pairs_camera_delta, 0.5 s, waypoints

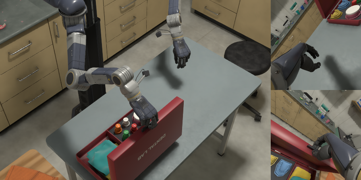R 56 138 1538, 7 72 69, 72 45 -53, 5, tips 15 38 123, 23 58 124, 7 58 124, -10 43 56, -22 42 51. L 232 -142 2028, 0 67 74, -39 -68 61, 20, tips 15 -29 124, 24 -64 125, 7 -64 125, -10 -41 66, -21 -39 60. Base. Camera 2353, 0 -67 -74

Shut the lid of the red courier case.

R: position x=-52 y=-29 z=+41 rotation rx=-8.3 ry=+6.2 rz=-6.0 grip=+1 thumb thumb_x=+0 thumb_y=-1 thumb_z=+0 index index_x=-1 index_y=+0 index_z=+0 middle middle_x=+0 middle_y=+0 middle_z=+1 ring ring_x=+0 ring_y=-2 ring_z=+5 little little_x=+1 little_y=-2 little_z=+4 | L: position x=+0 y=+0 z=+0 grip=-1 thumb thumb_x=+0 thumb_y=+1 thumb_z=+0 index index_x=+0 index_y=+0 index_z=-1 middle middle_x=+0 middle_y=+0 middle_z=+0 ring ring_x=+0 ring_y=+0 ring_z=+0 little little_x=+0 little_y=+0 little_z=+0 | base forward=+0 left=+0 turn_left=+0.0
